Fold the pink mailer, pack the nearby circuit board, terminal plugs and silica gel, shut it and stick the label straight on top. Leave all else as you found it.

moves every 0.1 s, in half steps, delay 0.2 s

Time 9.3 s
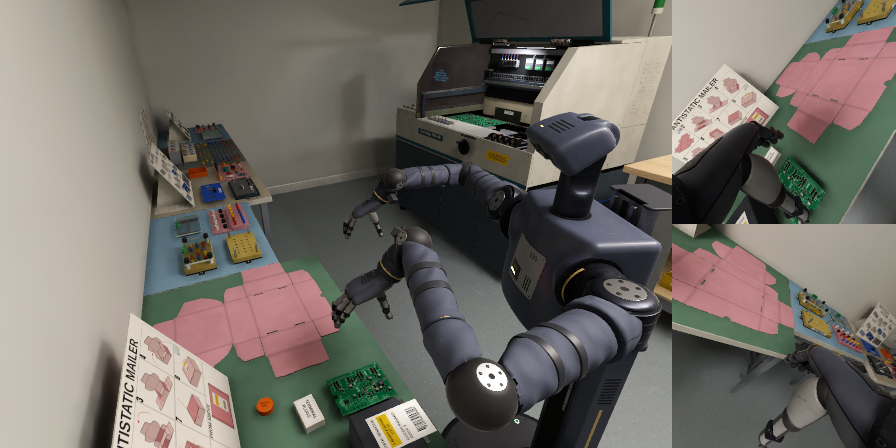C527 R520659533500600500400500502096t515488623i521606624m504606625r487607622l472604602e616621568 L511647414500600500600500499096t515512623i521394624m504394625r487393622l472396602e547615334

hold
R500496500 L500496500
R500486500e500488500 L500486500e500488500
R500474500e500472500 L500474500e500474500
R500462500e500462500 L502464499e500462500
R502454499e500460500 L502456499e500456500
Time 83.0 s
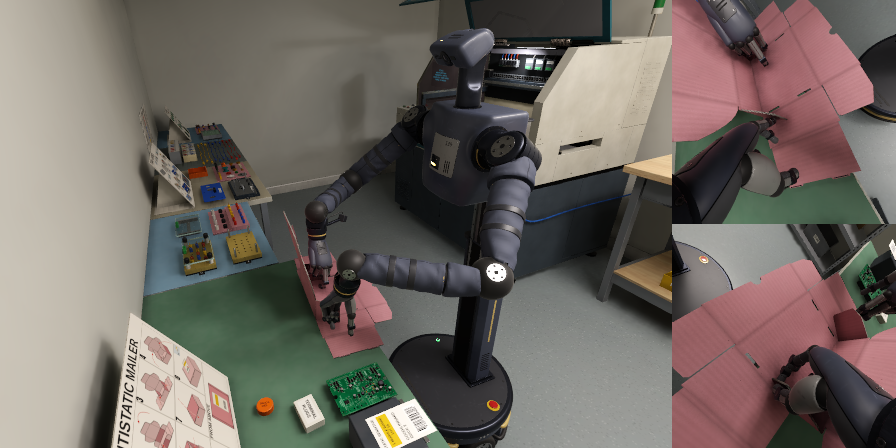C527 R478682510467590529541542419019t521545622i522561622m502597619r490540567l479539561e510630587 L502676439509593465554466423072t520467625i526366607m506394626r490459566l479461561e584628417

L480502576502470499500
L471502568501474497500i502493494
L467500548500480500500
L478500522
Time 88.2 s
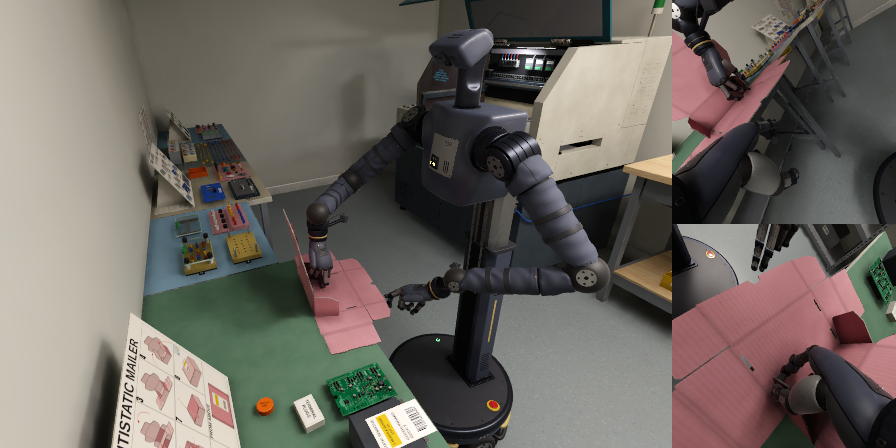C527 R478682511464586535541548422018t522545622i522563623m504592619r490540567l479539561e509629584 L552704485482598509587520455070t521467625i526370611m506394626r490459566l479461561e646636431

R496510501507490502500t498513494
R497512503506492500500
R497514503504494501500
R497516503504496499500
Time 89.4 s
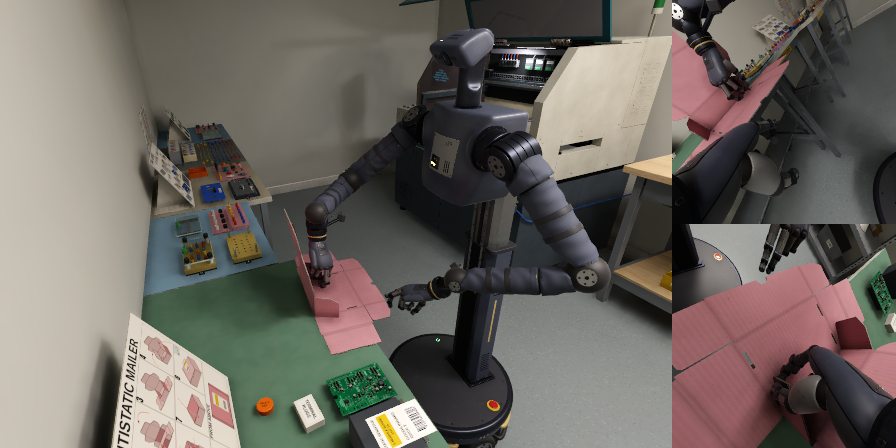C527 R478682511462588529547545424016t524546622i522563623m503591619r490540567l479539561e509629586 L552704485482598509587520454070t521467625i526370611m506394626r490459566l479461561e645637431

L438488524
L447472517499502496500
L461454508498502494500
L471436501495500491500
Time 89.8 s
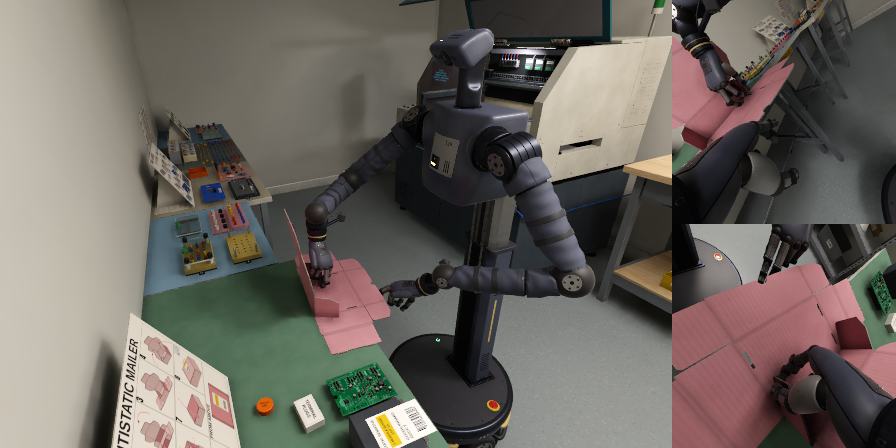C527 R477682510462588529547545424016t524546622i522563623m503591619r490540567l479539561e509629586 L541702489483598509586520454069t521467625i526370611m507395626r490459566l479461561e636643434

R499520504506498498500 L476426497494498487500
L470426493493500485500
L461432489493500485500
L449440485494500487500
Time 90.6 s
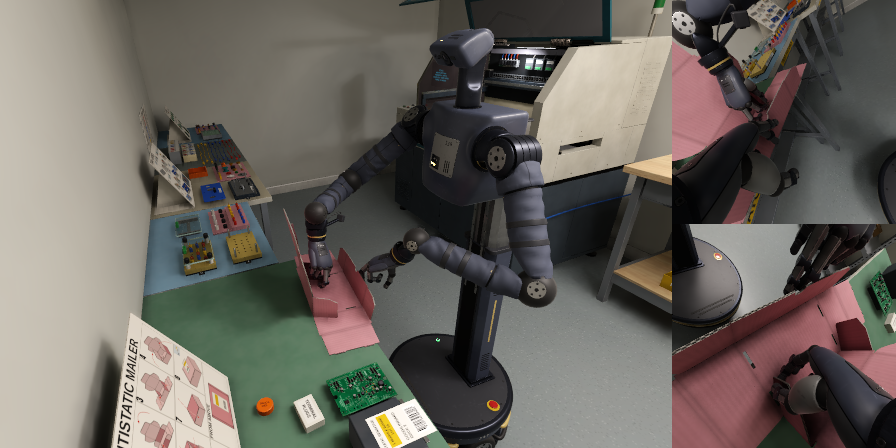C527 R477682510462588529547545424016t524545622i522562623m502590620r490540567l479539561e509629586 L526677486499600501588501452069t520467625i527370611m507396626r490459566l479461561e610646431

L449512485i499496496
L467516490i500497497
L480512492
hold
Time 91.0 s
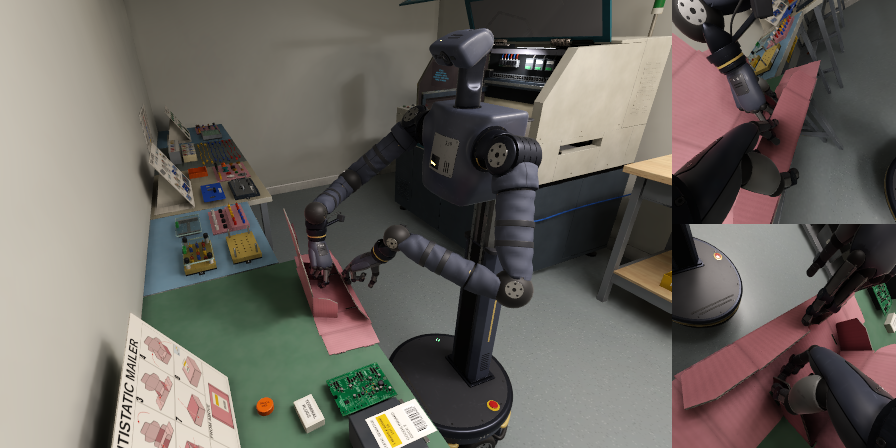C527 R477682510462588529547545424016t524545622i522562623m502591620r490540567l479539561e509629586 L515677484501600500588499452068t520467625i526370610m508399626r490459566l479461561e602646432

Lt501499500m498495499
hold
L496504495
L506496498m498495500
L515488501
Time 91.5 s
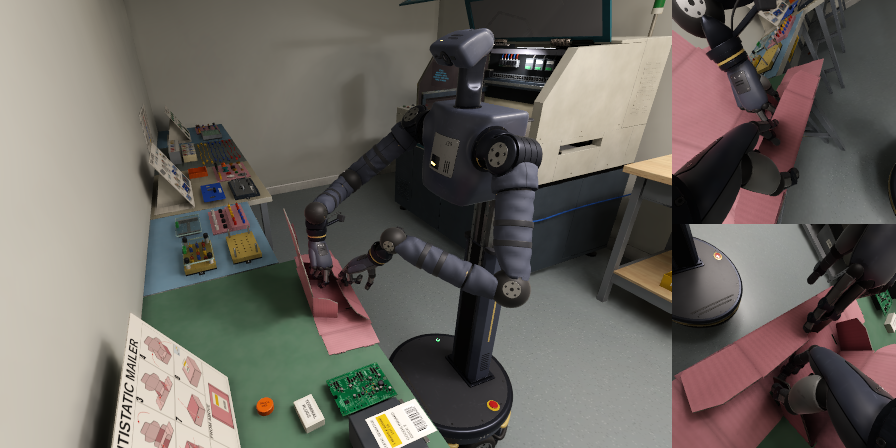C527 R477682510462588529547545424016t523545622i522562623m502591620r490540567l479539561e509629586 L514677484500600500588500452066t521466625i526370611m509400626r490459566l479461561e602646432

L531488505
L542494507
L546508506500500500500
L545520502503500501500
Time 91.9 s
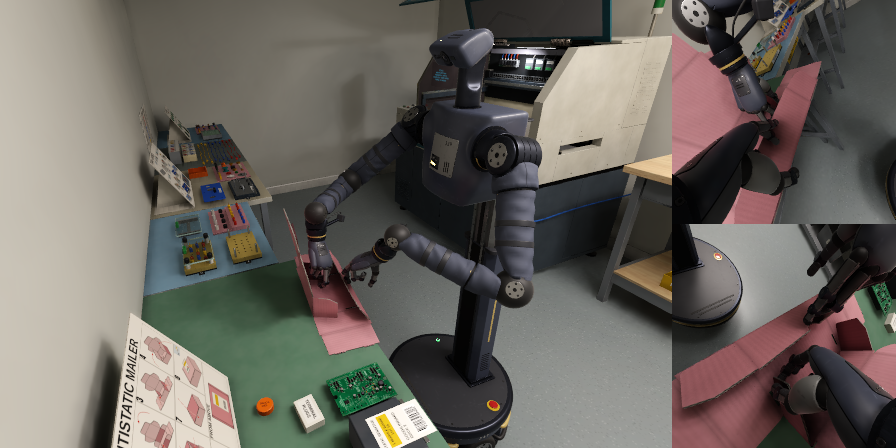C527 R477682510462588529547545424016t523545622i522562623m502591620r490540567l479539561e509629586 L520675485500600500588500452068t521466625i526370611m507397626r490459566l479461561e607646431

L541524495503500503500
L536522488501500504500
L527516485501500502500
L517512488503500501500
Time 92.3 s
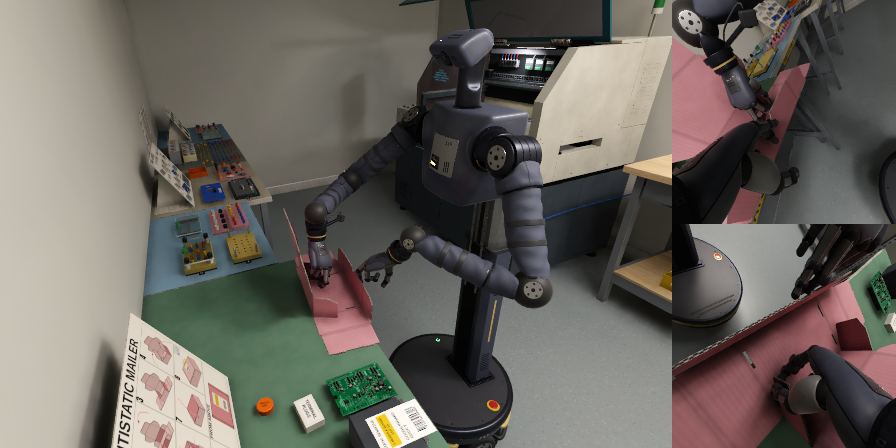C527 R477682510462588529547545424016t523545622i522562623m502591620r490540567l479539561e509629586 L530678485498600502588503452068t521466625i527370611m507396626r490459566l479461561e619644429

L508506493
L501502497500500500500
hold
hold
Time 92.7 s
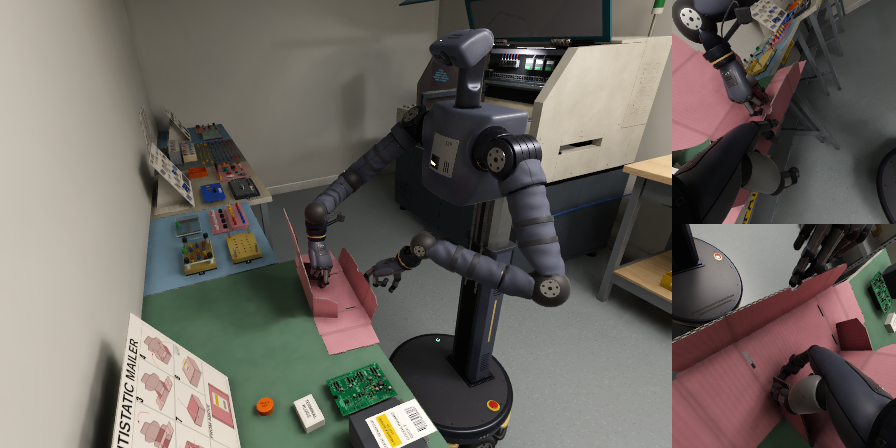C527 R477682510462588529547545424016t523545622i522562623m502591620r490540567l479539561e509629586 L533680483496600503588504452068t521466625i527370611m507396626r490459566l479461561e623642427

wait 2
L501500483496500495500
L507498462494500489500
L510496440493500483500
L514496426489502478500
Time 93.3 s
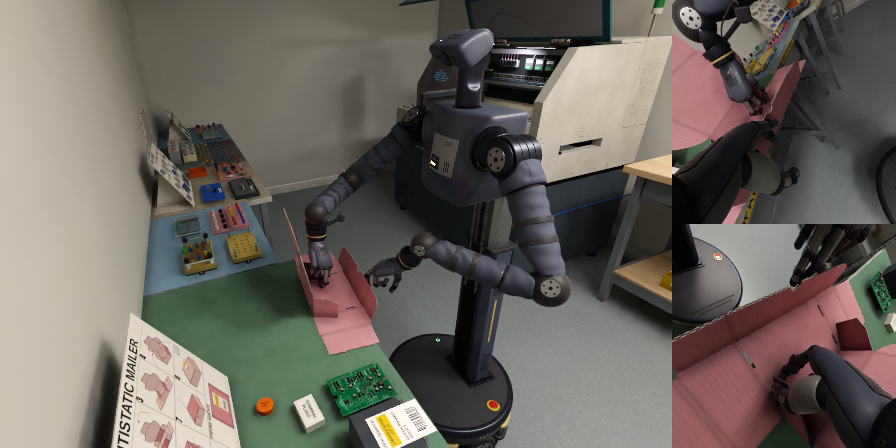C527 R477682510462588529547545424016t523545622i522562623m502591620r490540567l479539561e509629586 L534680480499600500588501452068t521466625i527370611m507396626r490459566l479461561e622640425

L516496419484502478500
L514496418482502476500
L508496422478502478500
L502496428477502480500
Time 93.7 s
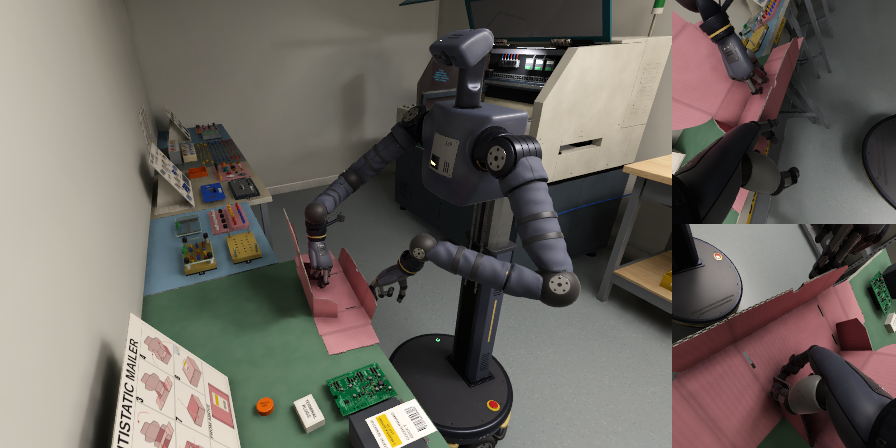C527 R477682510462588529547545424016t523545622i522562623m502591620r490540567l479539561e509629586 L538679464514599491586484452068t521466625i527370611m507396626r490459566l479461561e620632415

L486496444483504487500
L468492460489506493500
L453486473495510497500
L445484484500514500500
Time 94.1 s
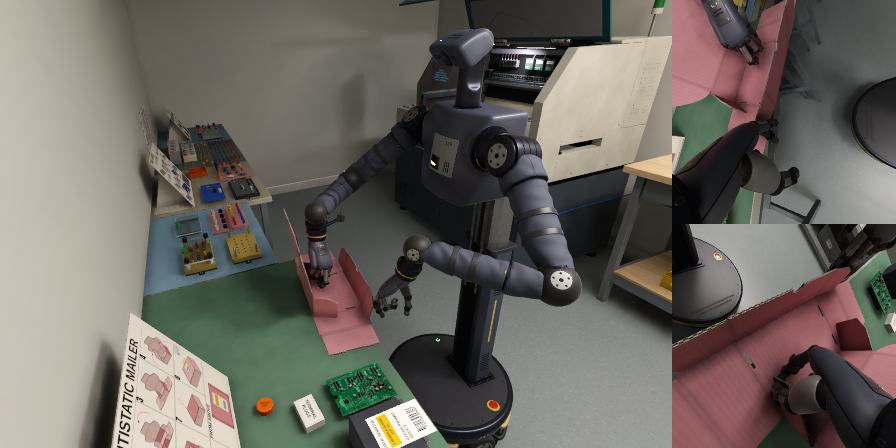C527 R477682510462588529547545424016t523545622i522562623m502591620r490540567l479539561e509629586 L538677449525594477582467453068t521466625i527370611m507396626r490459566l479461561e614629412

L438484497500518500500
L434482511500522500500
L435484527500524500500
L441486540500526500500
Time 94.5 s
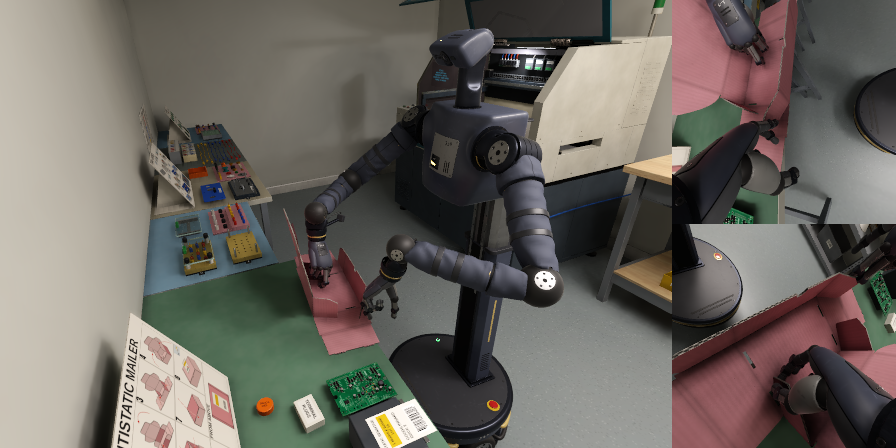C527 R477682510462588529547545424016t524545622i522562623m502591620r490540567l479539561e509629586 L526674446523593473576465444068t521466625i526371612m507396626r490459566l479461561e601630413

L455494555500528500500
L470502562500530500500
L487508557501526502500
L498510545501522502500
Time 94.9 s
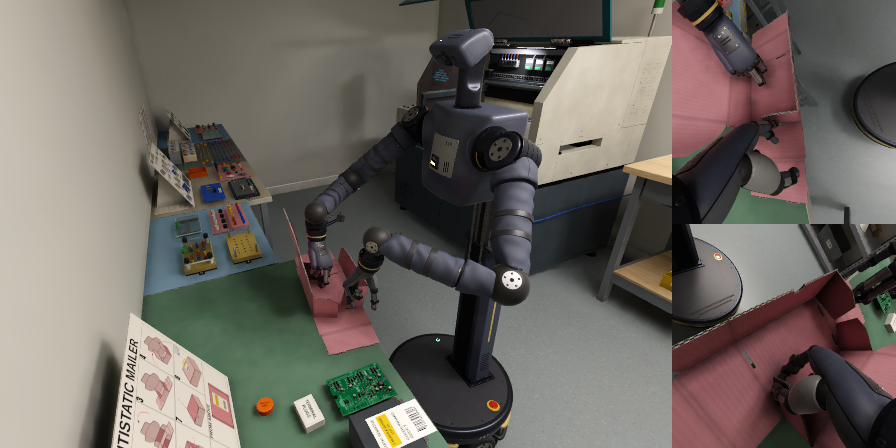C527 R477682510462588529547545424016t524545622i522562623m502591620r490540567l479539561e509629586 L515672456517593468562465430068t521466625i526371612m507395626r490459566l479461561e588632419

L502508527
L499506511502504499500
hold
hold
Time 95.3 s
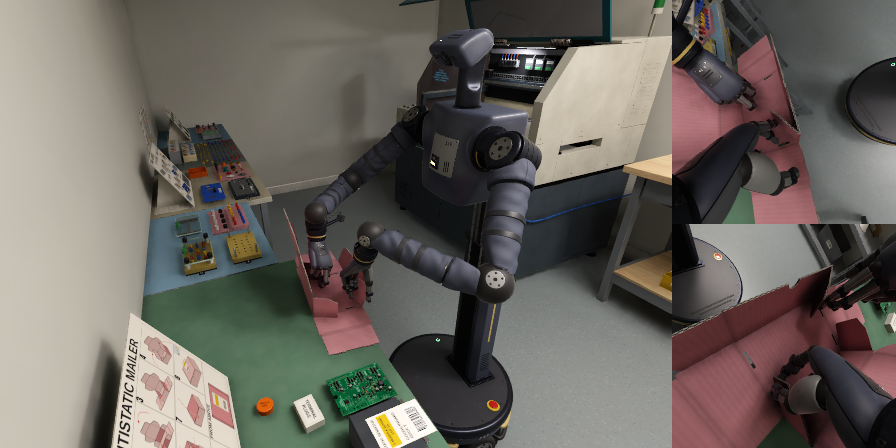C527 R477682510462588529547545424016t524545622i522562623m502591620r490540567l479539561e509629586 L514673464512593467553466423068t521466625i526371611m507395626r490459566l479461561e586633421

L497500497
L498498492500498500500
L495494477500490500500
L494492462499482498500
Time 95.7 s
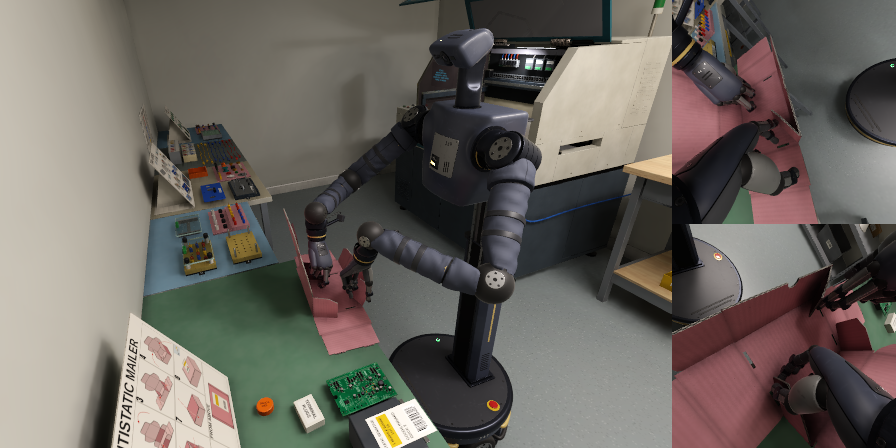C527 R477682510462588529547545424016t524545622i522562623m502591620r490540567l479539561e509629586 L514673464512594467553466422068t521466625i526370611m507395626r490459566l479461561e586633421

L502492453499476498500
L513494448500474500500
L527496447501474502500
L537496446503474501500e564492475
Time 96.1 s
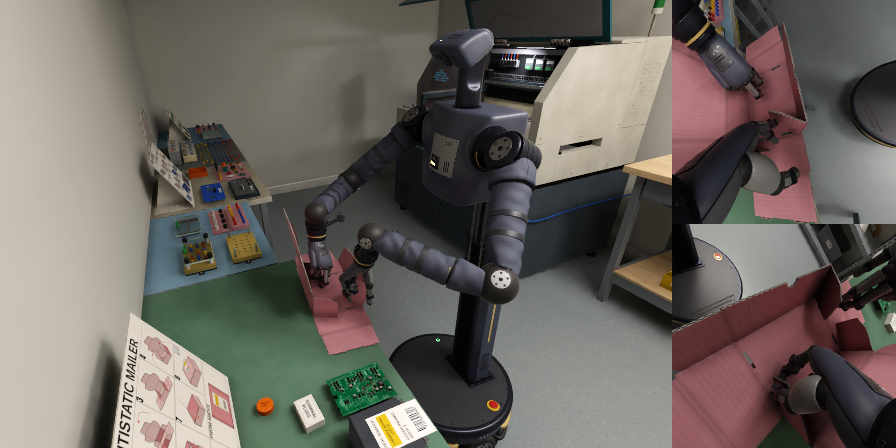C527 R477682510462588529547545424016t524545622i522562623m502591620r490540567l479539561e509629586 L515671456517594469564466431068t521466625i526370611m507395626r490459566l479461561e590631417

L545500444508472504500
L547504443511470507500
L554510451514468510500
L560516464515470514500
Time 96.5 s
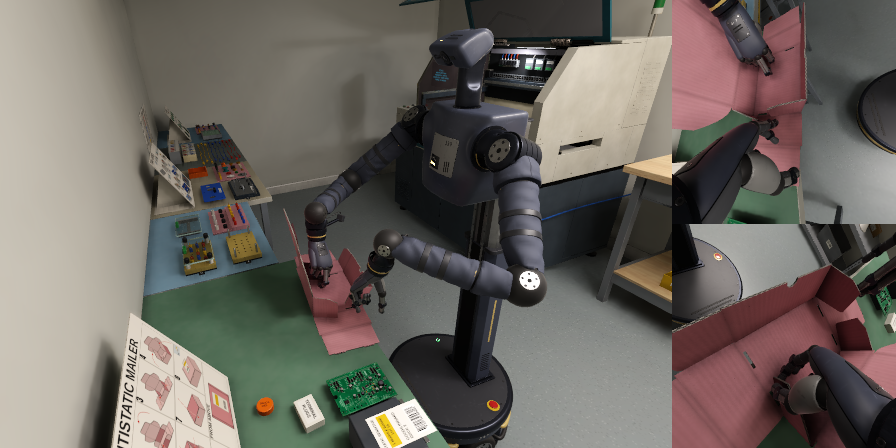C527 R477682510462588529547545424016t524545622i522562623m502591620r490540567l479539561e509629586 L524670444520595477578470445068t521466625i526370611m507395626r490459566l479461561e607628411

L569524478516472516500
L575530491514472517500
L575534503512472519500
L567536512511474522500
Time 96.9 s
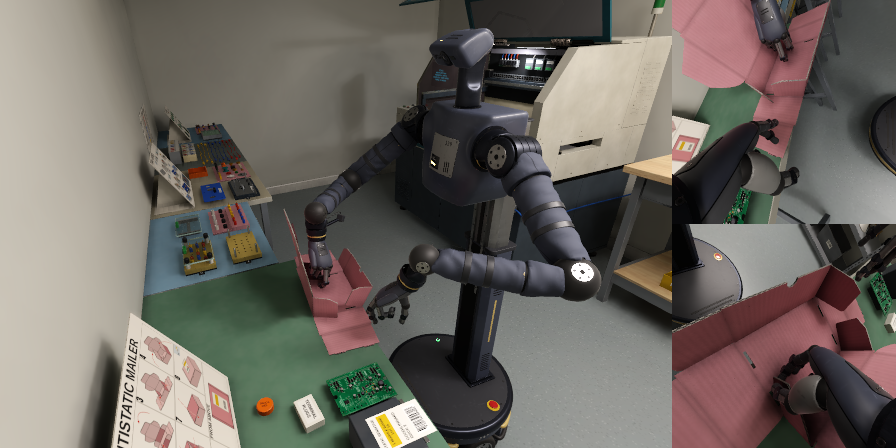C527 R477682510462588529547545424016t524545622i522562623m502591620r490540567l479539561e509629586 L538674438512599492591485461068t521466625i526370611m507395626r490459566l479461561e632618408

L552530517508480518500e571470517
L535524516506486511500
L516514510502494506500
L503506503501498502500
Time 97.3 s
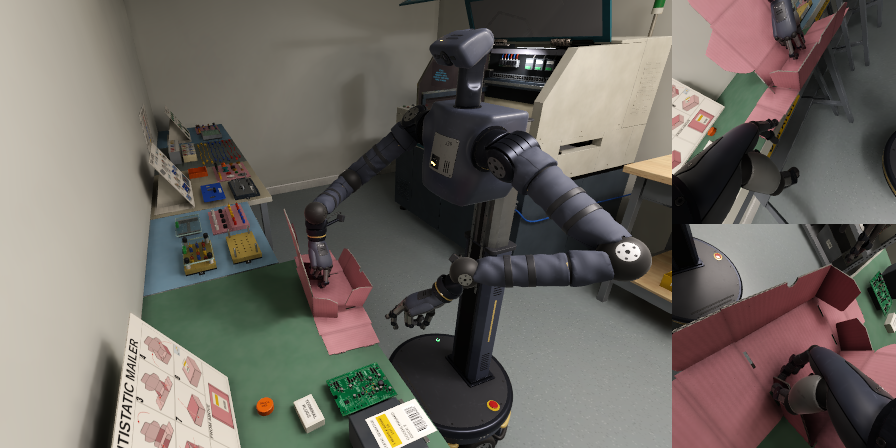C527 R477682510462588529547545424016t523545622i522562623m502591620r490540567l479539561e509629586 L551681441498600500597502477069t521466625i526370611m507395626r490459566l479461561e648611411

hold
hold
hold
hold
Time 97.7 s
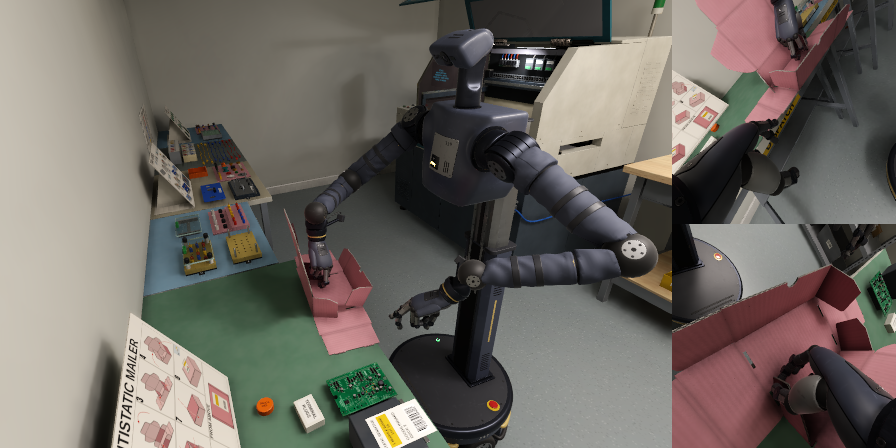C527 R477682510462588529547545424016t524545622i522562623m502591619r490540567l479539561e509629586 L552682442497600501598504479069t521466625i526370610m507395626r490459566l479461561e650611412

L498502501
hold
L500502500
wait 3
Li499497498
hold
Li499497498
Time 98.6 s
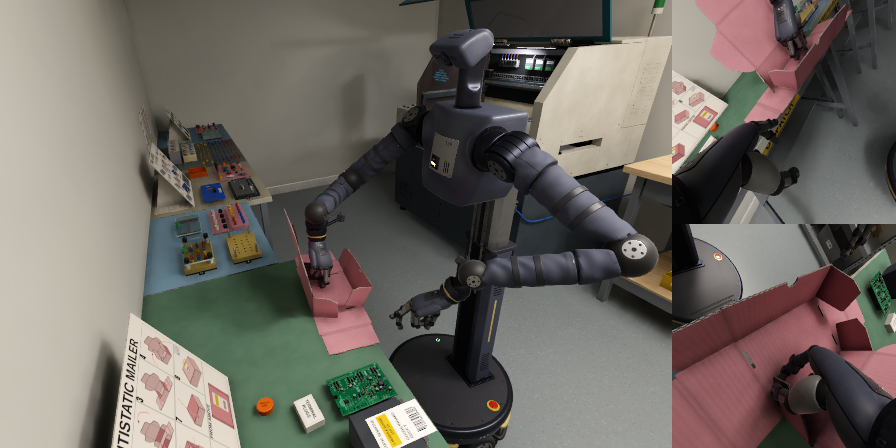C527 R477682510462588529547545424016t524545622i522562623m502591619r490540567l479539561e509629586 L553682442497600501598504479069t521466625i526370610m507395626r490459566l479461561e650611412

hold
Li499499499
Li500497498
Lt499501500
hold
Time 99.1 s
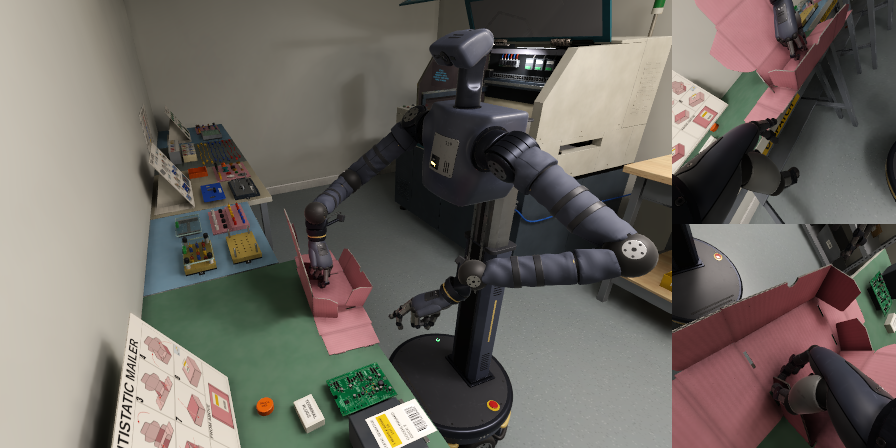C527 R477682510462588529547545424016t524545622i522562623m502591619r490540567l479539561e509629586 L553682442497600501598504479070t521466625i525367608m507395626r490459566l479461561e650611412

Li500502501
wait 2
R500516506 Li500501501
R500514506 Li499502502
R504512507
R510510505 Li499500500
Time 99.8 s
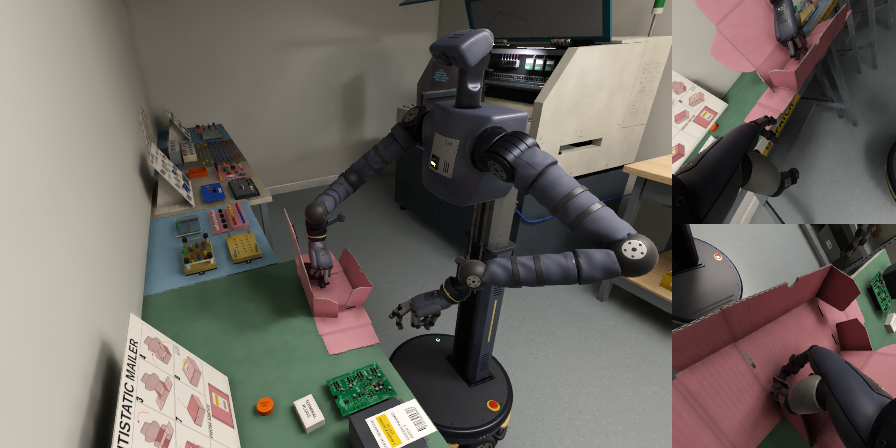C527 R477682511462588529547545424017t524545622i522563623m502591619r490540567l479539561e509629586 L553682442497600501598503479070t521467625i525368608m507395626r490459566l479461561e650611412

R516510505 L498500501i500499499
R518510505
R516514503
R511516501
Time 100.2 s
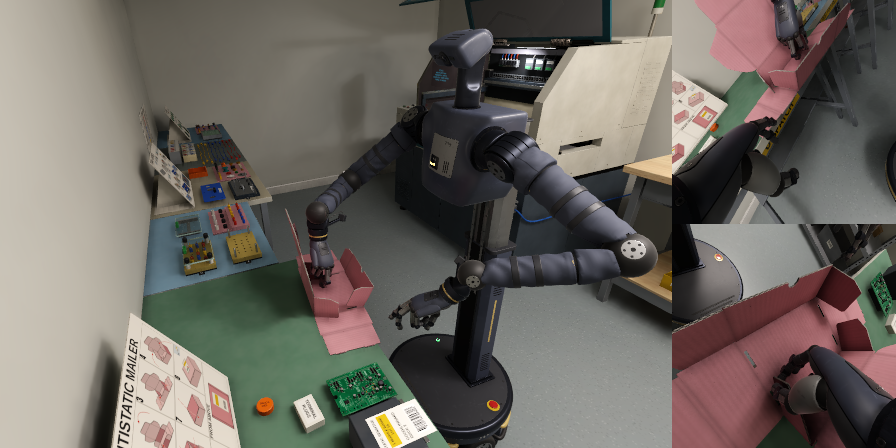C527 R479682511462588529547545424017t523546622i522563623m502592619r490540567l479539561e510629587 L552682442497600501598503479070t520467625i524368609m507395626r490459566l479461561e650611412

R505520503
R503520503 Li500500501
hold
R501520504 Li501500500
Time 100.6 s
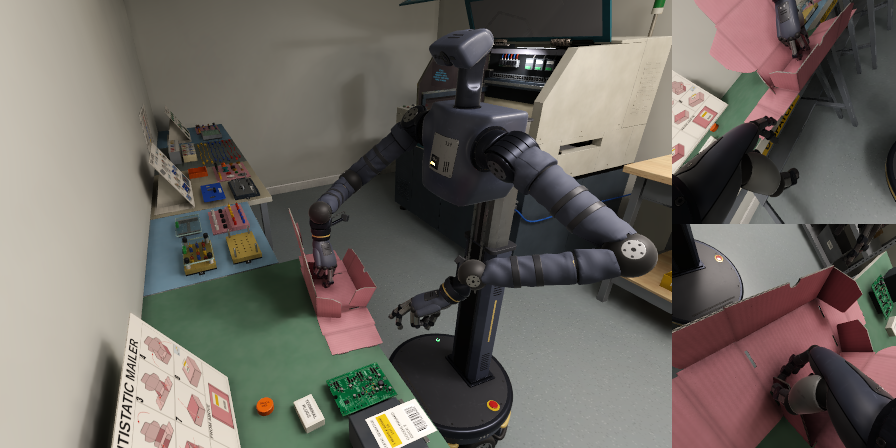C527 R481682511462588529547545424017t523545622i522562623m502591619r490540567l479539561e510630587 L553682442497600501598503479071t520467625i524368608m507395626r490459566l479461561e650611412

hold
Li500499499
L497504497
R504520505 L500516485501504504500
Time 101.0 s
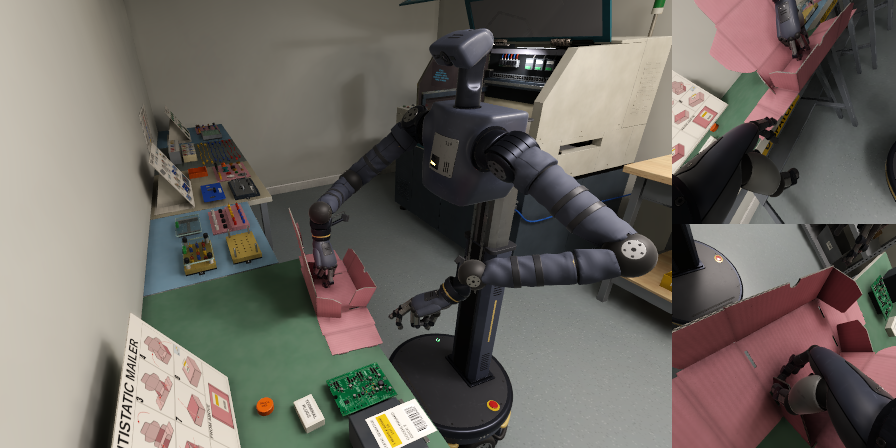C527 R481682511462588529547545424017t523545622i522562623m502591619r490540567l479539561e510630587 L553682442497600501598504479071t520467625i525368609m507395626r490459566l479461561e650611412

L502532472504506511500
R506520506 L497554465504504518500
R509520508 L491572465504502520500
R511520507 L475572474503500516500
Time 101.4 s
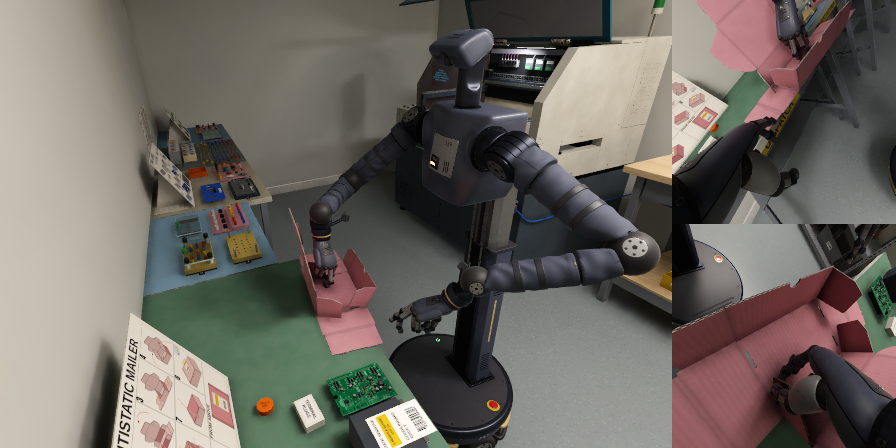C527 R481682511462588529547545424017t523545622i522562623m502591619r490540567l479539561e510630587 L553687438491600503597509477071t520467625i524367608m507395626r490459566l479461561e650609411

L462558487501498510500
L455530496502498506500
L457500497
L468470493500502500500
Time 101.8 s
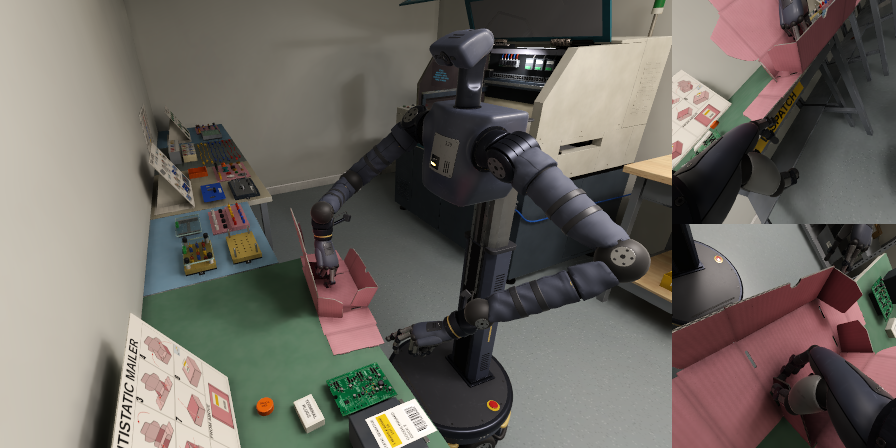C527 R482682511462588529547545424017t523545622i522562623m502591619r490540567l479539561e511630588 L547701433481598505595520477071t520467625i524367608m507395626r490459566l479461561e643616411

L481450493499508498500
L480440492499516498500
L474438492499522496500i499497498
L470438491498526494500i499495496e459440463
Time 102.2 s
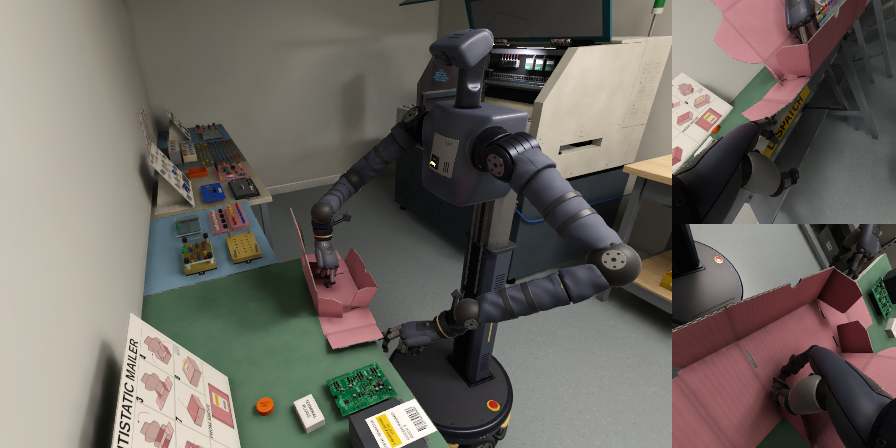C527 R482682511462588529547545424017t523545622i522561622m502591619r490540567l479539561e511630588 L541693432481598506594520473070t521467625i525369610m507395626r490459566l479461561e637609404

L467438496499528496500i499495496e470466480
L468440510501524497500i499497498e479482488
L471446522501518497500i501498498e484498495
L474450531499512498500i503498498e487504498
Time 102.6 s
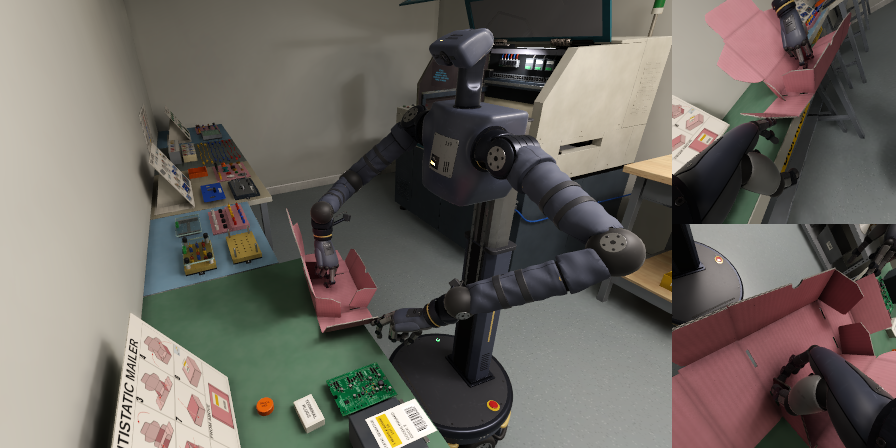C527 R482682511462588529547545424017t523544622i522560622m502591619r490540567l479539561e511630588 L535680431486599507588516455071t520467625i523367609m507395626r490459566l479461561e630600399

L476454537500508500500i505498498
L481466533i506497497
L486478523500502500500
Rm501507501 L492488513i499500500
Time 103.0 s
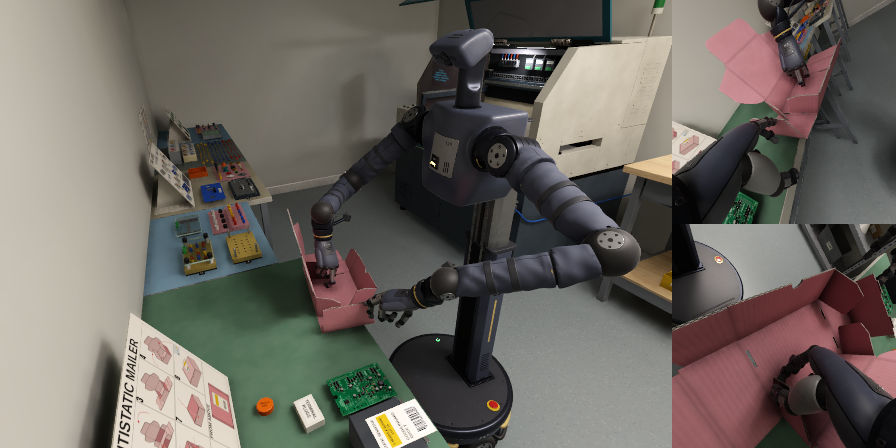C527 R482682511462588529547545424017t524544622i522561622m502591619r490540567l479539561e511630588 L530670438487599508584515448071t520467625i526367608m506396626r490459566l479461561e627601398

Li497502502
Li497502502
Li498501501
L496502499
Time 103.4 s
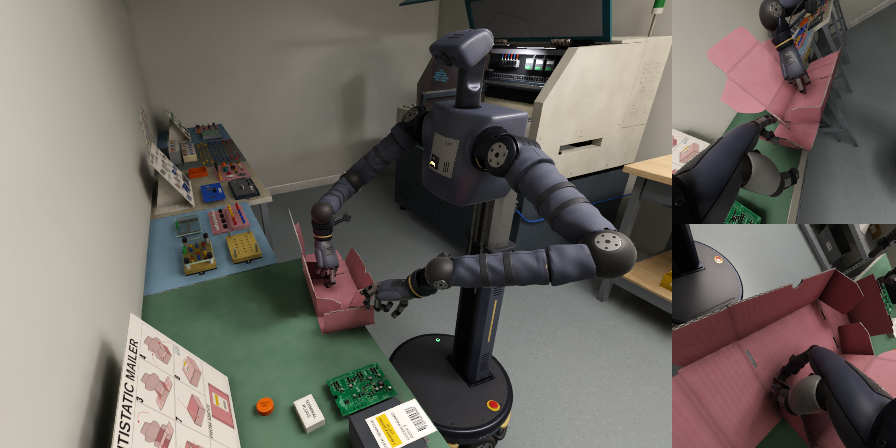C527 R482682511462588529547545424017t524544622i522561622m502591619r490540567l479539561e511630588 L529667440487599508584515448070t520467625i526367608m506397626r490459566l479461561e627601398

L489496497498504494500
L479488494494508489500
R500520506506498498500 L467480490488510483500
R501520508503498497500 L458478488483514478500
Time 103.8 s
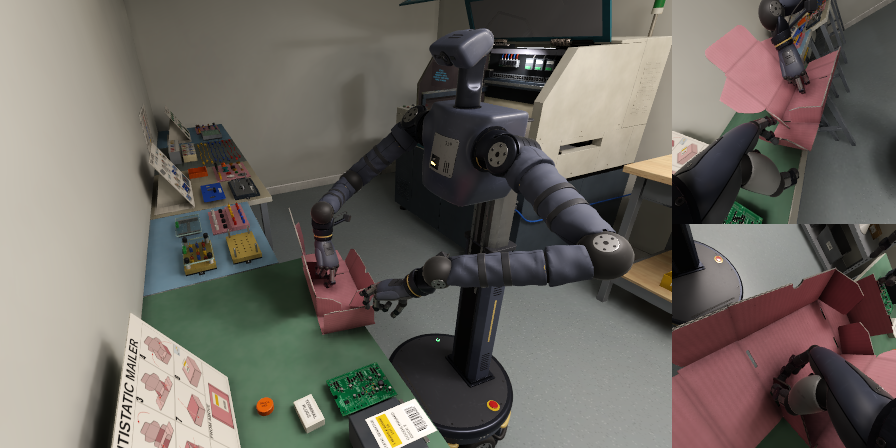C527 R482682511462588529547545424017t524544622i522561622m502591619r490540567l479539561e511630588 L528666439491599506583511445070t520467625i525367608m506397626r490459566l479461561e624603399

L451486493478514478500
R500520506504500499500 L449494498476514478500
L449500499474516479500
L448504502472516479500
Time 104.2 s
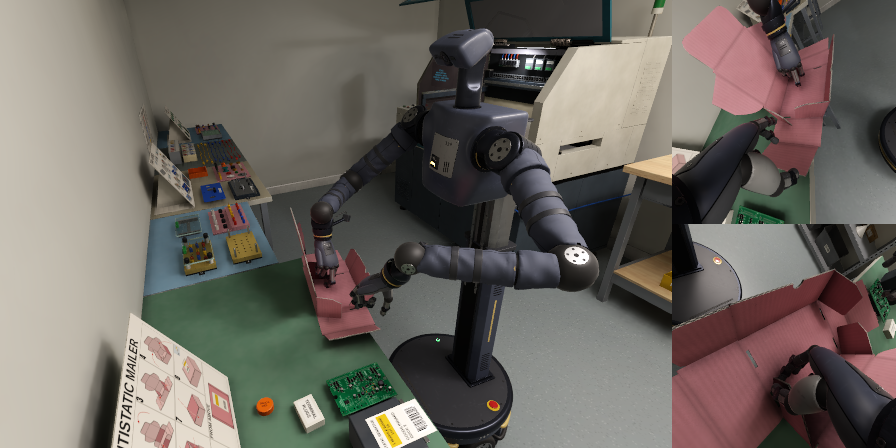C527 R482683511463589526547543423016t524545622i522561622m502590619r490540567l479539561e511630589 L519663437507599491577489437071t520467625i525367608m507395626r490459566l479461561e607611401

R501520508506498498500 L449510504473516481500
L451518505476516485500
L457530512479514488500
L464538518485510492500
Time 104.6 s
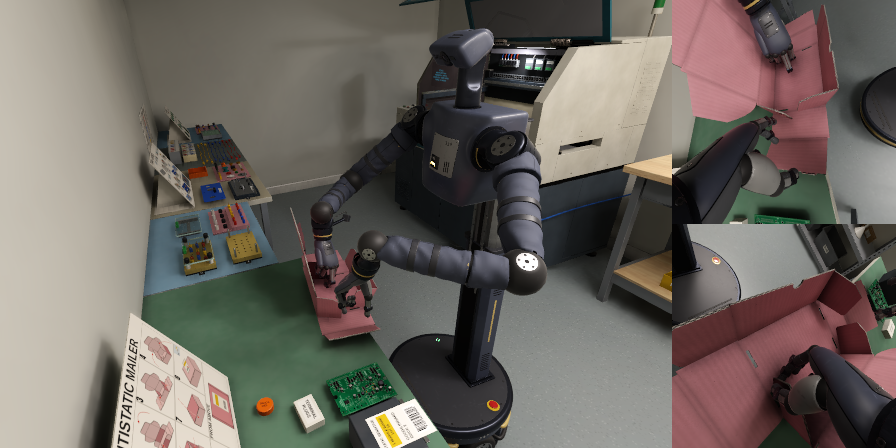C527 R482683511463589526548542423016t524545622i522561622m502590619r490540567l479539561e511630589 L509665437518594471566466433071t520467625i525367608m507395626r490459566l479461561e587615406

L478530522490506495500
L493518525493504498500
L500508527
L502504525
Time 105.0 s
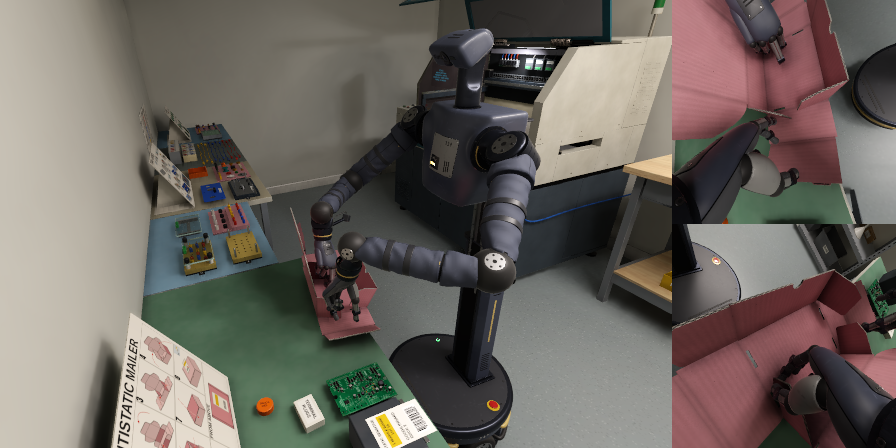C527 R482683511463589526548542423016t524545622i522561622m502590619r490540567l479539561e511630589 L504670441521590461560457433071t520467625i525367608m507395626r490459566l479461561e579618412

L501500523
L499502523i502500500
L497502524i505499499
L498502520i506497498
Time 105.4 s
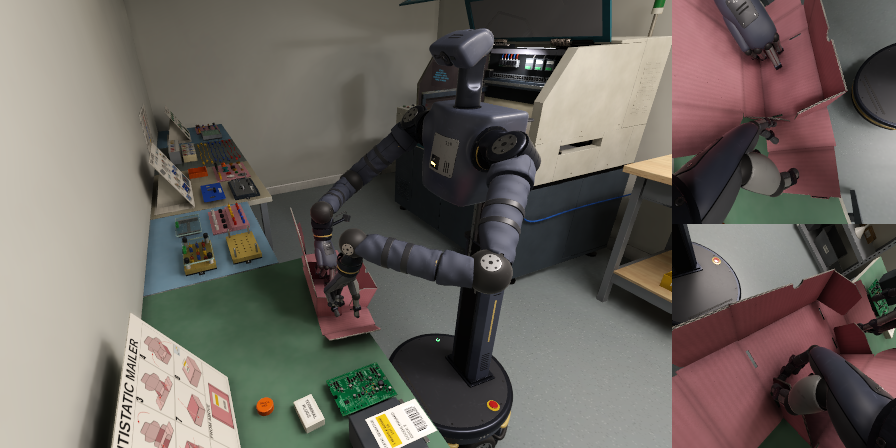C527 R482683511463589526548542423016t524545622i522561622m502590619r490540567l479539561e511630589 L505671445520590461561457433069t520467625i522371611m507395626r490459566l479461561e578619413

Li506495496
L497500503i506494495
L497498490i506494495
L499494477502502499500i506494495
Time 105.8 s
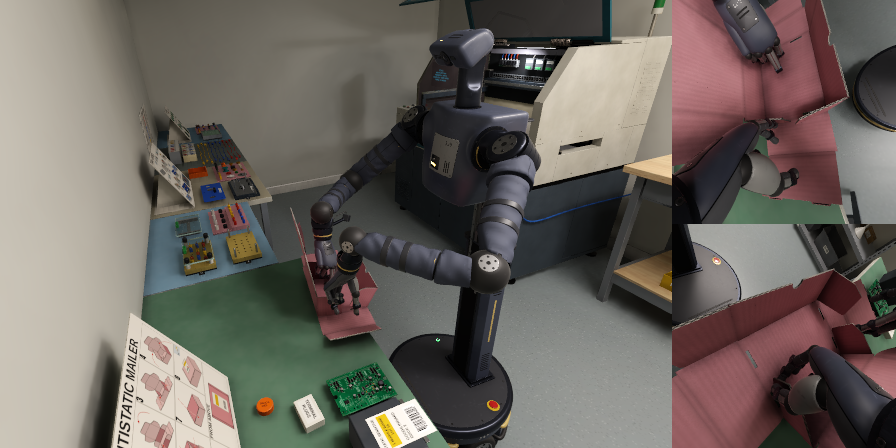C527 R482683511463589526548542423016t524545622i522561622m502590619r490540567l479539561e511630589 L504671447521590461561457433068t520467625i524372612m507395626r490459566l479461561e577619413

L507484470504498501500t501499500i503496497
L521476466508492504500i499499500
L545470469513484508500i496501501
L564466475518478511500i496501501
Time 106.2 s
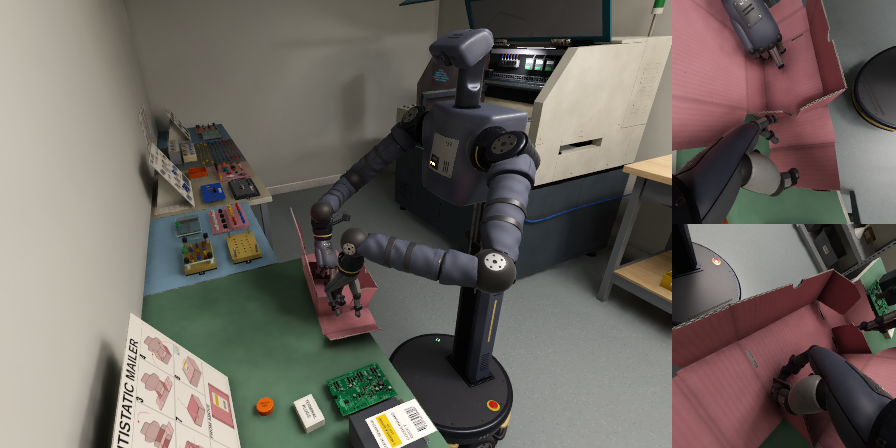C527 R482683511463589526548542423016t524545622i522561622m502591618r490540567l479539561e511630589 L507667441520591464563460433071t521467625i528366607m507395626r490459566l479461561e582617410

L579480489519474513500
L583500503519472515500t500501500
L585514510519472515500
L586518512518470515500
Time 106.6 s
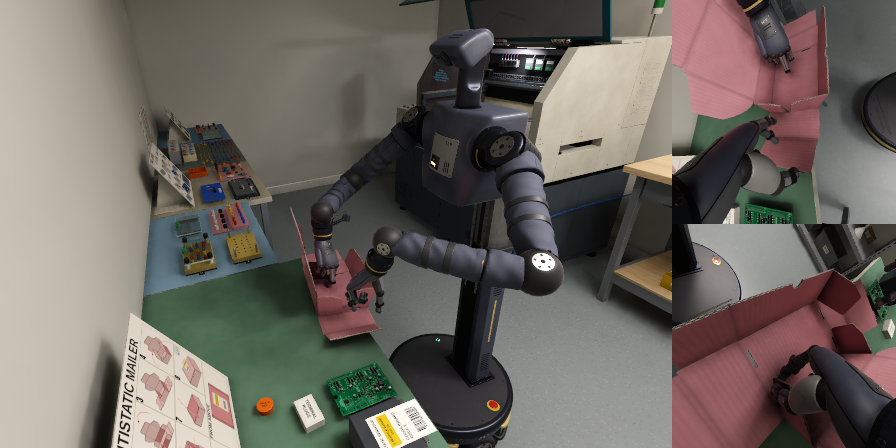C527 R482683511463589526548542423016t524545622i522561622m502591618r490540567l479539561e511630589 L523663439515597481578476442070t521466625i525367608m507395626r490459566l479461561e605612401

L585522515518470515500
L581528516516472516500
L568542514512474517500
L553556514510478518500
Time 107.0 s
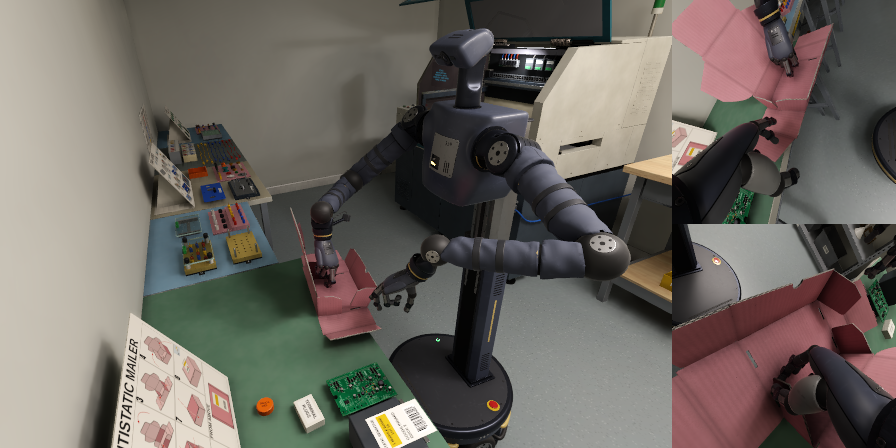C527 R482683511463589526548542423016t524545622i522561622m502591618r490540567l479539561e511630589 L542668443505600496591493459071t521467625i525367608m507395626r490459566l479461561e628598398

L541560516509482516500
L531554513506484513500
L517536507504490507500e515514508
L505516503e503504501
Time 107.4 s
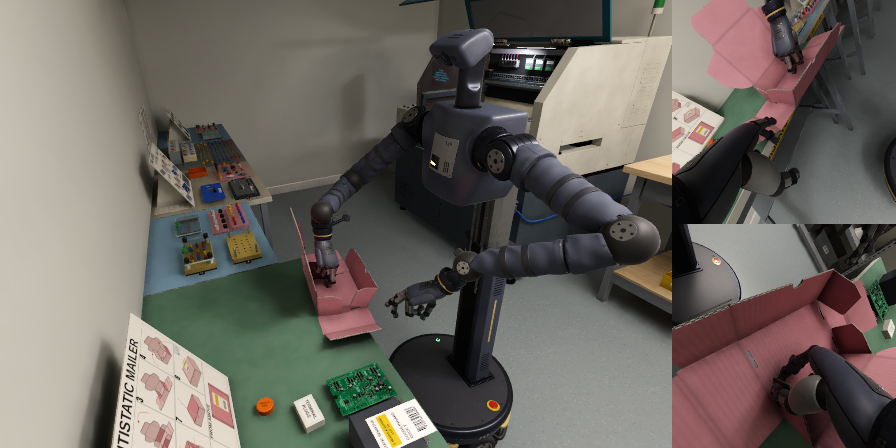C527 R482683511463589526548542423016t524545622i522561622m502591618r490540567l479539561e511630589 L552679447493600502596507473071t521467625i525367608m507395626r490459566l479461561e637595399

L497504499500498500500
hold
hold
L496504499
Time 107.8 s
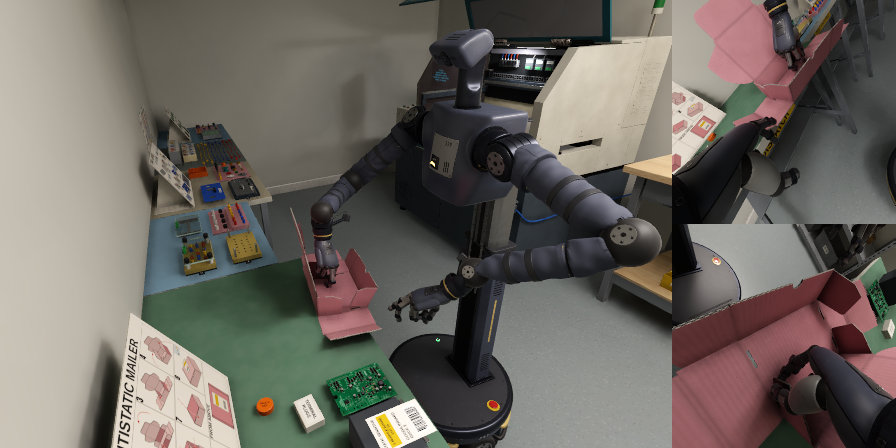C527 R482683511463589526548542423016t524545622i522561622m502591618r490540567l479539561e511631589 L553681447492600503596509475071t521467625i525367608m507395626r490459566l479461561e637596400

L490520501499500504500
L484542501501500508500
L475570502504498511500
L467586502504498513500
